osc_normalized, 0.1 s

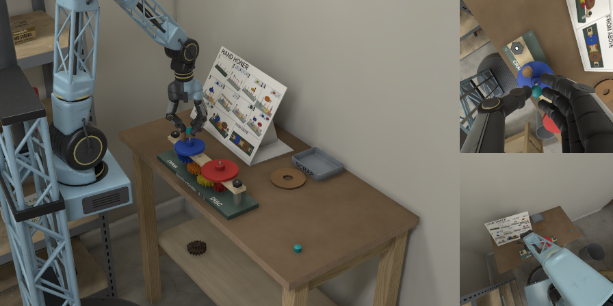R 460 108 175, 4 -2 -100, 92 -40 4, 18, tips 0 -21 176, 30 16 177, 0 21 178, -30 15 177. Base. Camera -332 -1745 1321, 39 76 -53, 89 -46 0

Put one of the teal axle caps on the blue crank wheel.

[0.000, 0.000, 0.000, 0.000, 0.000, 0.000, 0.96, 0.000, 0.000, 0.000, 0.000, 0.000, 0.000, 0.000, 0.000, 0.000, 0.000, 0.000, 0.000, 0.000, 0.000, 0.000]
